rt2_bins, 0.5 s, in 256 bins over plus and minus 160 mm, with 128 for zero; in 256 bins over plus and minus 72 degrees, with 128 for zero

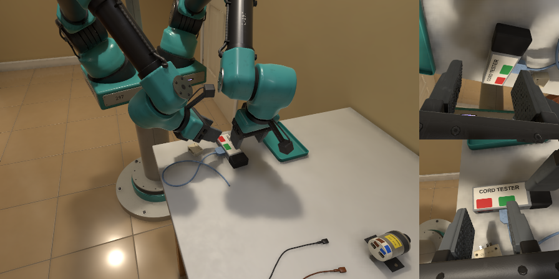R 602 -38 78, 9 80 -59, 99 -11 1, 41. L 678 28 78, -29 4 -96, -14 -99 0, 60. Camera 1051 -348 503, -63 43 -64, 54 84 4

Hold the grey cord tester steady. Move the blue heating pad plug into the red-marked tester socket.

0 128 129 126 128 129 127 151 128 128 128 128 128 128 92
